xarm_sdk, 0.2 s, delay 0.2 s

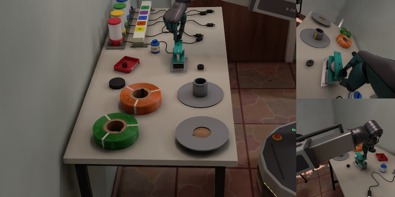R 693 -34 114, 0 3 -100, 63 78 2, 4, tips 15 29 122, 15 64 122, 7 33 70, -8 29 64, -17 31 57. Base. Camera 756 1606 954, 4 -82 -57, -100 0 -6
arm.set_servo_cartesian([692.6, -34.1, 114.3, 178.6, -1.0, 141.2])
arm.set_gripper_position(38)
arm.move_thumb(14.9, 29.1, 121.5)
arm.move_index(15.5, 64.0, 122.5)
arm.move_middle(7.0, 32.7, 69.9)
arm.move_ring(-8.2, 28.9, 64.3)
arm.move_little(-17.3, 31.1, 56.5)
base.move(0.0, 0.0, 0.0)

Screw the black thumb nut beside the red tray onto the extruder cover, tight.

arm.set_servo_cartesian([692.7, -33.5, 112.5, 178.6, -0.9, 141.2])
arm.set_gripper_position(0)
arm.move_thumb(16.0, 45.3, 116.4)
arm.move_index(18.4, 48.6, 118.5)
arm.move_middle(7.0, 32.8, 70.0)
arm.move_ring(-8.6, 29.2, 63.0)
arm.move_little(-16.7, 31.1, 57.1)
base.move(0.1, 0.0, 0.0)
